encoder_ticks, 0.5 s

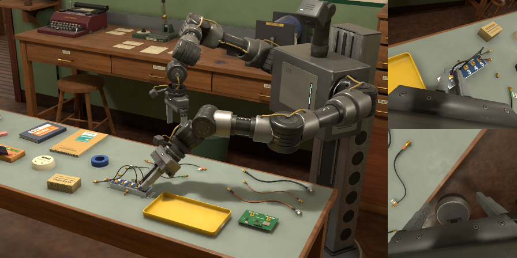R joints 115 11 -111 82 -78 27 159, 576 -124 82, 0 0 -100, 0 -100 0, 110. L joints 87 18 -81 61 -53 -33 114, 817 159 39, 73 -5 -68, -7 -100 0, 15. Torso joints 551. Camera 1331 1505 849, -42 -82 -40, -89 45 2
3359,2175,788,2977,1155,2352,3853,110,3035,2249,1123,2740,1449,1678,3345,15,551

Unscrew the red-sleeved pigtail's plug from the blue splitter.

3359,2176,788,2977,1156,2352,3853,110,3057,2274,1076,2550,1506,2178,2884,15,551
